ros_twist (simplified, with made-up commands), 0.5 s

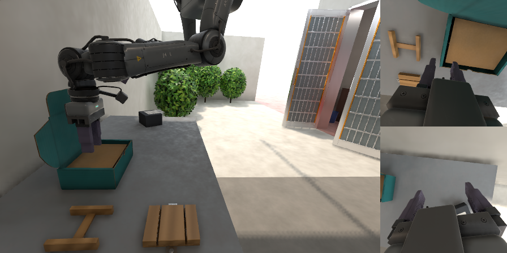R 374 -228 275, 53 3 -85, 5 -100 0, 94. L 461 329 147, 0 0 -100, -27 -96 0, 36. Base. Camera 360 835 362, -32 -89 -32, -94 33 5

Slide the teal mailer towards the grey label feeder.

right_twist: {linear: {x: 0.000, y: 0.000, z: 0.000}, angular: {x: 0.00, y: 0.00, z: 0.00}}
right_gripper: {position: 0.094}
left_twist: {linear: {x: 0.002, y: 0.000, z: -0.065}, angular: {x: 0.00, y: 0.00, z: 0.01}}
left_gripper: {position: 0.036}
cmd_vel: {linear: {x: 0.000, y: 0.000}, angular: {z: 0.000}}
